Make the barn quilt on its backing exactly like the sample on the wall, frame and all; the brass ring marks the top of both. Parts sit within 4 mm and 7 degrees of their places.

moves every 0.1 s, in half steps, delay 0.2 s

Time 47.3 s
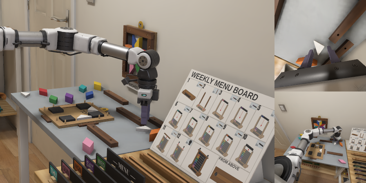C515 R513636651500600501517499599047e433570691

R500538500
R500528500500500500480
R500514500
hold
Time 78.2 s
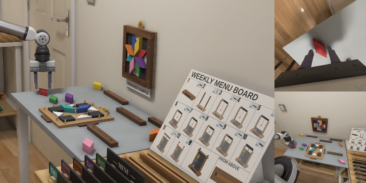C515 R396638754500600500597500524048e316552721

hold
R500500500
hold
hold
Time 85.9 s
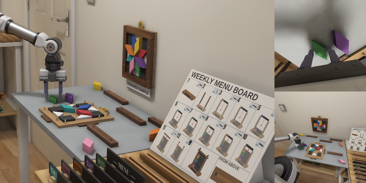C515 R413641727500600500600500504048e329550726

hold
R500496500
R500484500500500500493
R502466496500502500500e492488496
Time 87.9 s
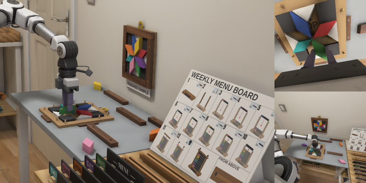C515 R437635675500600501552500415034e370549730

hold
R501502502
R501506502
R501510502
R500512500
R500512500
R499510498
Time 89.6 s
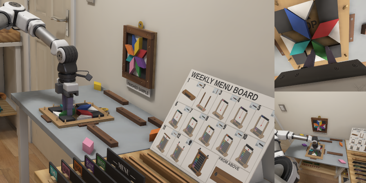C515 R437640675500600501552500415034e371552730

R500500500500500500510
R500500500500500500506
hold
hold
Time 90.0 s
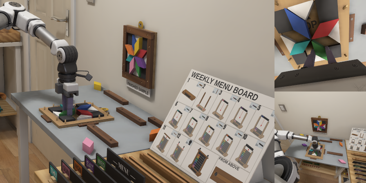C515 R437640675500600501552500415034e371552730

hold
hold
R500496500
R500482500
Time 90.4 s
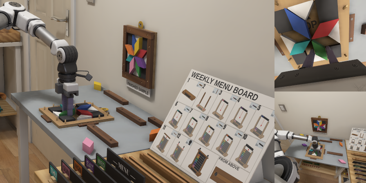C515 R437640675500600501552500415040e371552730

R504466488500506500508
R519456452500526500500
R534458413500548500500
R543474390500562500500
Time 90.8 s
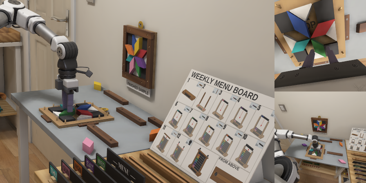C515 R437634673500600501548500413040e371550729

R548490380500568500500
R549498374498570501500
R547500375498570501500
R547500375500570500500
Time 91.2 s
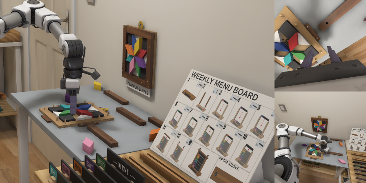C515 R447629649500600501503500400048e394548722

R546502374499568498500
R547502375499568498500
R544504382499566498500
R538510398499558498500
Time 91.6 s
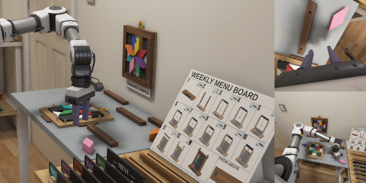C515 R456630624500600500458500409048e421551705

R531516420499544498500
R521520452499526498500
R510518479500512500500
R503510493500504500500
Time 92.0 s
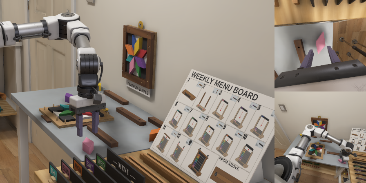C515 R465632602500600500423500436048e436555685

hold
R500500500499500498500
hold
R501502502
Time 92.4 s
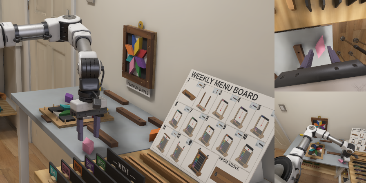C515 R466634599500600500420500440048e438557682

R501512502
R500520500
R500522500
R498520501500500500480
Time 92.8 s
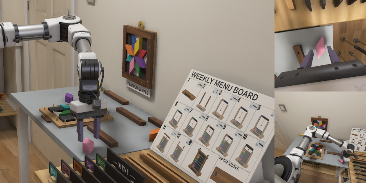C515 R466636599501600500420500440048e438558683

hold
hold
hold
hold
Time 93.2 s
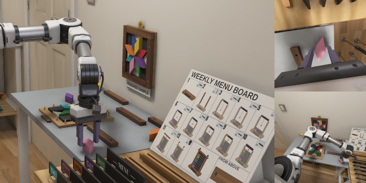C515 R466639599500600500420500440048e438559682

hold
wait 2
R500496500500500500493
R500480500
R497462509500496500500
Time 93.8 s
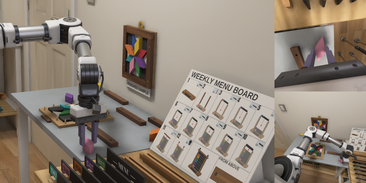C515 R466639599501600500420500440034e438559682

R485442536500482500500
R471438569501466502500
R461458597499450503500
R455482614498442501500
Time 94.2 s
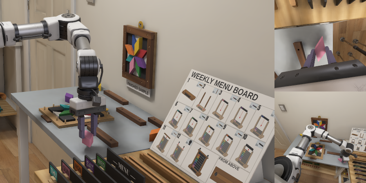C515 R465631602501600500423501436034e435555686

R451496621500440500500e406490598
R451500621501438502500
R450500620501438502500
R451500621501440502500
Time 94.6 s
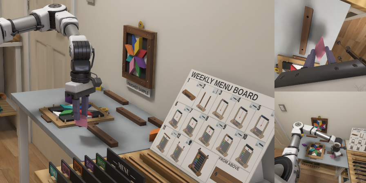C515 R457625623501600499450500413034e418549707

R451500621501440502500
R452502620501438502500
R452504620500438500500
R455506614500444500500
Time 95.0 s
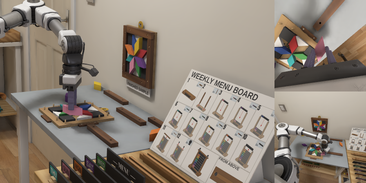C515 R445625649501600500495500400034e392547723

R461514597501452502500
R470522575501462502500
R483524543500478500500
R492520520500490500500
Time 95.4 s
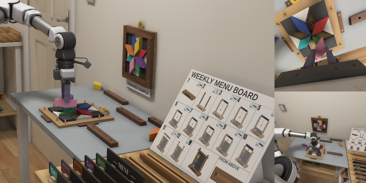C515 R434627677500600500542500409034e365545729

R497512507
hold
hold
hold
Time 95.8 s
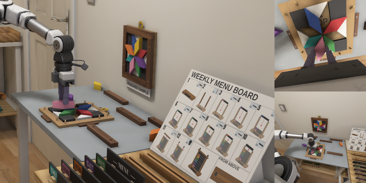C515 R432631683500600500552500415034e359547730

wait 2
R500504500
R500508500
R500510500
R502510499
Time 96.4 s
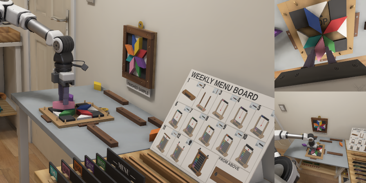C515 R432632683500600500552500414034e359547730

R504508499
R507504500
R506506501
R503510501
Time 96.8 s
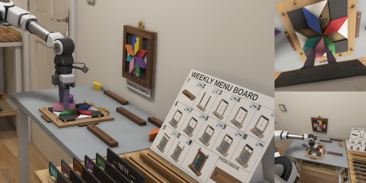C515 R432634683500600500552500414034e360548730

R500510500
R497510499
R496510498
R497510499
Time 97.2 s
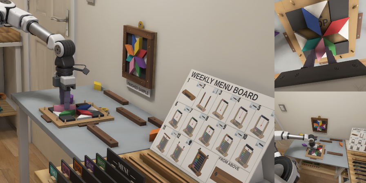C515 R433636683500600500552500414034e361549730

R498510501
hold
R500500500
hold
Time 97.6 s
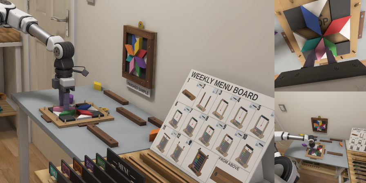C515 R432637683501600500552500414034e361550731

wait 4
R500500500500500500510
R500500500500500500506
hold
hold
hold
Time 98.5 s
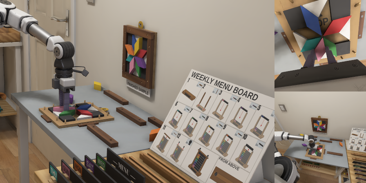C515 R432637683500600500552500414034e361550731

hold
R500496500
R500482500
R502470513500494500535
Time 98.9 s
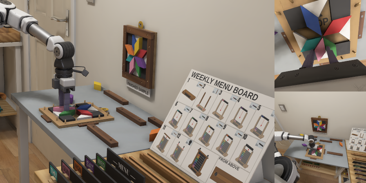C515 R432637683500600500552500414040e361550731

R511466553502472499500
R519472590502452499500
R522484610502440499500
R523494619501436497500
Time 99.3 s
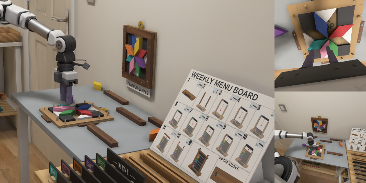C515 R433632688501600501559500419040e358547730

R526500622501434497500
R526502622501434497500
R526502622501434497500
R526500622502434496500
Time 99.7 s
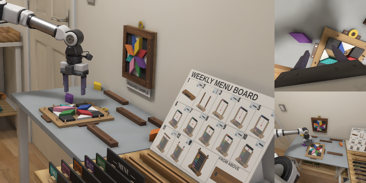C515 R438630713502600501590499456075e352547730

R526500622503434498500
R526500622502434496500
R526500622502434496500
R526502619502434496500
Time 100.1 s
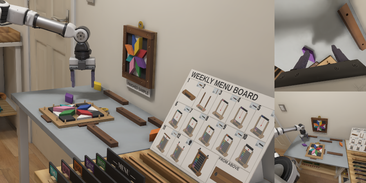C515 R444630743502600503599497511075e355549730

R526502619501436494500
R524506613501438494500
R522512596501448497500
R517516573501460497500
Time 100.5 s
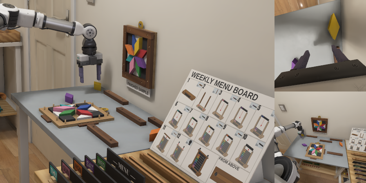C515 R449630769504600504582494557075e365554731

R511520543503476498500
R506518520503490498500
R504510507502498499500
hold
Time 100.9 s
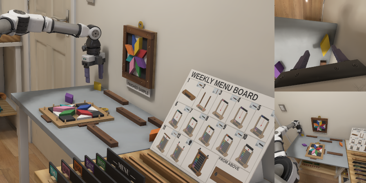C515 R452634783504600505564493576075e376560730

hold
R502510499498500497500
R501520502497500495500
R501524502
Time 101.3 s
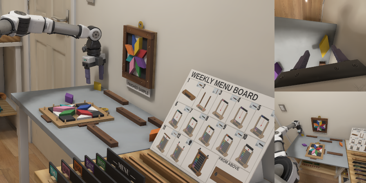C515 R452634783505600505564493576075e376561730

R503520501499502498460
R502512499500502500460
R500504500500500500460
hold
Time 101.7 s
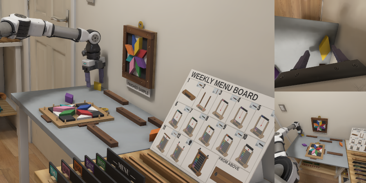C515 R453639784507600504564493576075e376564730

R500500500500500500462
hold
hold
hold
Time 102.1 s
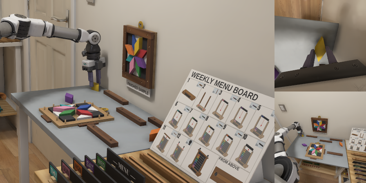C515 R453639784507600504564493576035e377564730

R500500500500500500492
hold
R500498500
R500484500
R499468496500502500500
R500448471500516500500
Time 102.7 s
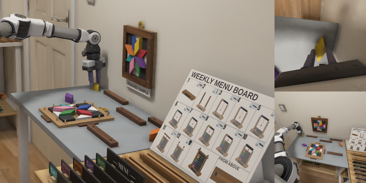C515 R453639784507600504564493576034e377564730

R502436441499532503500
R503450410499550503500
R504474387498564504500
R505492377498570504500
